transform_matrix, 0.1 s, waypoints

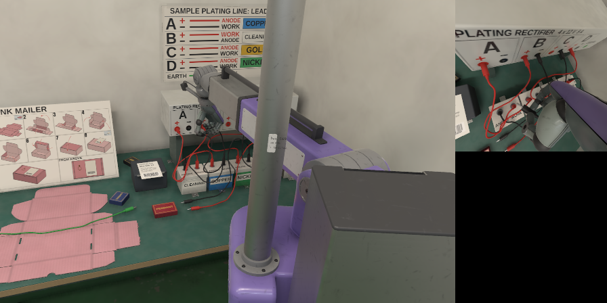R 633 328 214, -36 29 -88, 70 -54 -47, 0, tips 19 38 104, 19 58 104, 7 33 70, -8 29 64, -17 31 56. Base. Camera -609 248 819, 88 -1 -47, 2 -100 5
matrix: 0.609 0.704 -0.365 0.633 0.793 -0.536 0.291 0.328 0.009 -0.467 -0.884 0.214; gripper: 0.000; thumb: 0.019 0.038 0.104; index: 0.019 0.058 0.104; middle: 0.007 0.033 0.070; ring: -0.008 0.029 0.064; little: -0.017 0.031 0.056
base: 0.000 0.000 0.000

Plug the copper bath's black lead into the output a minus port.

matrix: 0.873 0.475 -0.113 0.650 0.484 -0.811 0.328 0.343 0.064 -0.341 -0.938 0.216; thumb: 0.021 0.056 0.088; index: 0.023 0.042 0.093; ring: -0.008 0.028 0.064; little: -0.016 0.031 0.057
base: 0.001 0.000 0.000
